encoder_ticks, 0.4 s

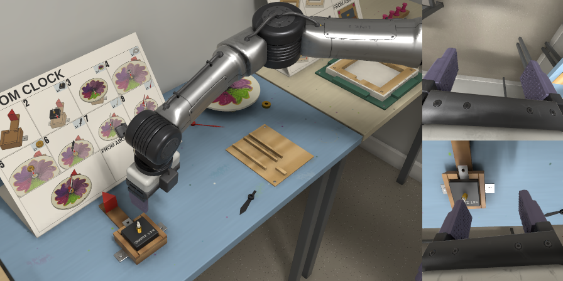R joints 87 60 -100 67 83 -81 89, 569 -563 116, -3 -18 -98, -98 -18 7, 71. L joints 92 12 -82 101 94 -98 89, 448 -40 263, 0 0 -100, 0 -100 0, 94. Torso joints 363. Base. Camera 880 -57 798, -50 -54 -68, -74 68 1
3034,2728,913,2815,2994,1124,3055,71,3095,2185,1117,3197,3113,933,3065,94,363,0,0,2048

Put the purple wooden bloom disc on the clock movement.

3059,2895,861,3124,2782,1043,3015,71,3095,2185,1117,3198,3113,932,3065,94,363,0,0,2048
